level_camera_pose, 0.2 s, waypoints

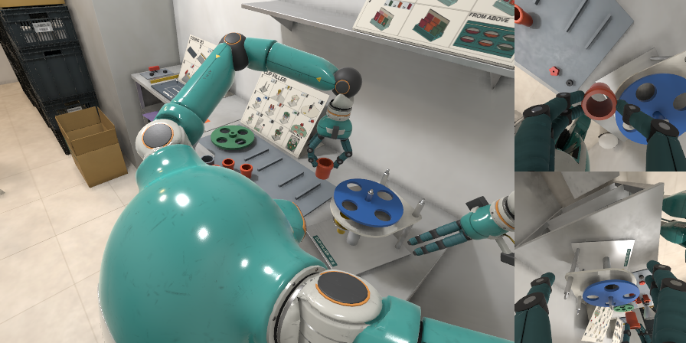R 438 498 414, -16 90 40, -93 -1 -37, 126, tips 0 -75 146, 12 74 147, -12 74 147. L 220 482 668, -2 100 0, 98 2 -21, 42, tips 0 30 145, 12 -30 146, -12 -29 146. Base. Camera 748, 3 62 79, 100 -4 0
R609624354484590540407499463126t500500500i500500500m500500500 L555621417498600500598502479042t500500500i500500500m500500500 B500500500

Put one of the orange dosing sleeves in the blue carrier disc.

Ri500499500 L568617413499600500597501476027t500486496i500513497m500513497
